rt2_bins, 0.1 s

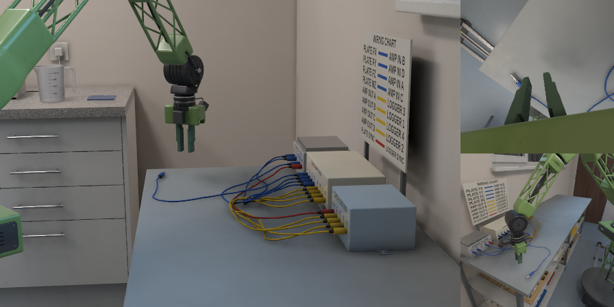R 875 212 72, 0 0 -100, 37 -93 0, 24. Base. Camera -442 -1418 538, 66 72 -22, 74 -68 -1

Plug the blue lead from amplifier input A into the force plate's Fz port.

0 113 136 122 128 128 145 197 128 128 128
